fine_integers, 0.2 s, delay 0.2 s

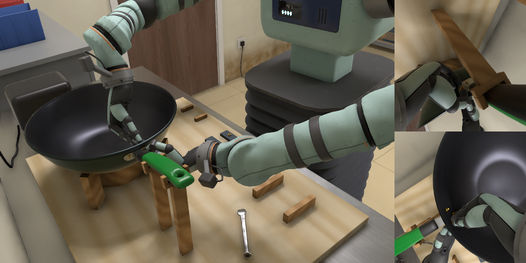R 576 -21 1017, 1 88 -47, 26 -45 -85, 0, tips 11 38 105, 20 40 105, 2 41 106. L 577 -1 1005, 49 -75 44, -9 46 88, 6, tips 15 -26 90, 15 -53 91, 6 -36 62. Base. Camera 832 484 1397, -52 -65 -56, -75 66 -7
57576,-2067,101673,-20429,-2615,-1663,0,1103,3763,10485,1985,3985,10484,233,4077,10637,57701,-108,100477,10382,4168,3552,611,1504,-2579,9021,1501,-5271,9148,566,-3629,6228,0,0,0

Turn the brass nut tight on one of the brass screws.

57576,-1991,101633,-20435,-2615,-1664,0,1099,4254,10288,1890,3688,10376,295,3837,10523,57705,-87,100480,10385,4157,3555,611,1513,-2587,9021,1427,-5264,9143,565,-3640,6183,-1,0,1
